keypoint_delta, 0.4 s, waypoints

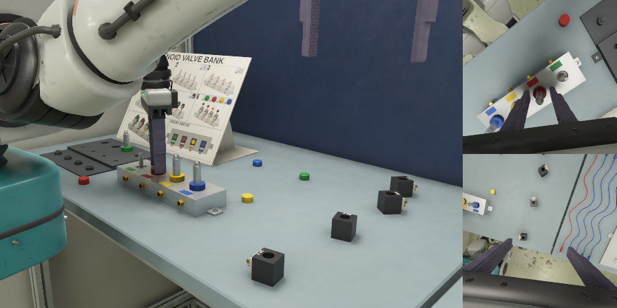R 160 30 567, 0 100 0, 80 0 -61, 128. L -157 293 922, 0 100 0, -30 0 96, 46. Base. Camera 339, 0 28 96, 100 -1 0

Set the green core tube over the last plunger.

R500500500 L495442511494500502505500497 B500500500
